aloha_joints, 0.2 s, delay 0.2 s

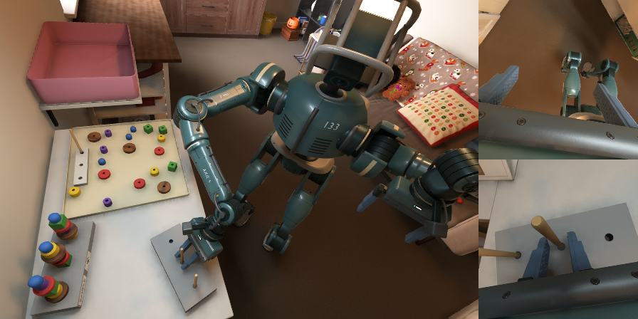R joints 93 14 -111 84 53 -73 -80, 606 -74 64, 61 -21 -76, -32 -95 0, 28. L joints 144 69 -105 121 -55 110 -124, 300 293 320, 0 0 -100, 0 -100 0, 110. Torso joints 299. Base. Camera 753 79 778, -60 -26 -76, -57 80 17
[2.513, 1.211, -1.838, 2.113, -0.957, 1.923, -2.172, 1.00, 1.625, 0.247, -1.940, 1.462, 0.928, -1.272, -1.388, 0.25, 0.299, 0.000, 0.000, 0.000]

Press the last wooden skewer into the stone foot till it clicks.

[2.513, 1.210, -1.838, 2.113, -0.957, 1.923, -2.172, 1.00, 1.725, 0.347, -1.929, 1.686, 0.982, -1.376, -1.318, 0.25, 0.299, 0.000, 0.000, 0.000]
